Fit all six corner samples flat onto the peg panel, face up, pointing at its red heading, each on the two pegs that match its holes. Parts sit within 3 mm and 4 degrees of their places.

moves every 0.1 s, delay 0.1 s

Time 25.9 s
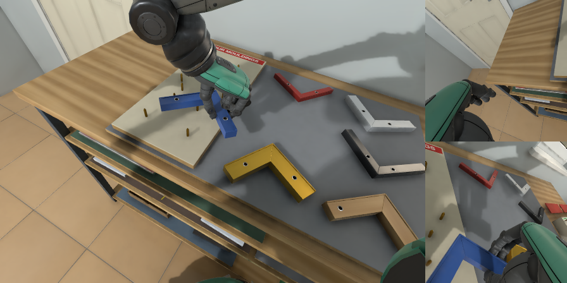C551 R506570329500600500596500527019t515531624i524564625m507565625r490543556l478542551e559496305 L421539291500600500528500404096t515512623i521394624m504394625r488393622l472396602e375541222 E483537

R465507499e468507502
R477507499e478508502
R489504500501500501500e489503500
hold
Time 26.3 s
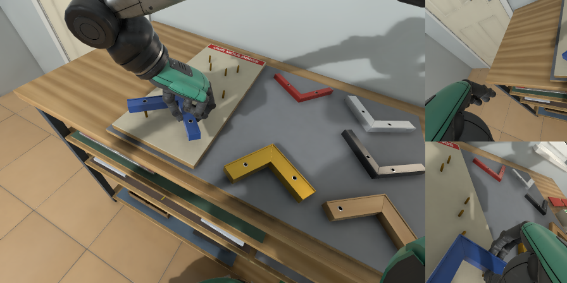C551 R491573329499600500596501526019t515531624i524564625m507565625r490543556l478542551e544498305 L421539291501600500528500404096t515512623i521394624m504394625r488393622l472396602e375541222 E483537

hold
hold
hold
hold
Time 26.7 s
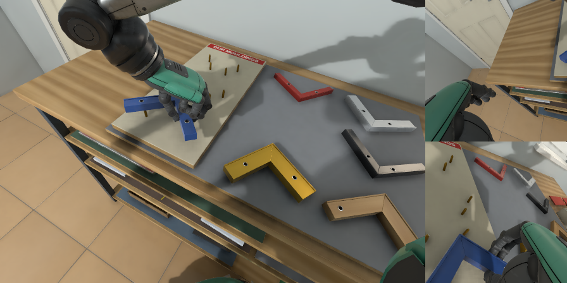C551 R490573329498600500596502526019t515531624i524564625m507565625r490543556l478542551e543497305 L421539291501600500528500404096t515512623i521394624m504394625r488393622l472396602e375541222 E483537

R500500501
R500501503501500500500
R500502504
R500503504501499500500
R500505502
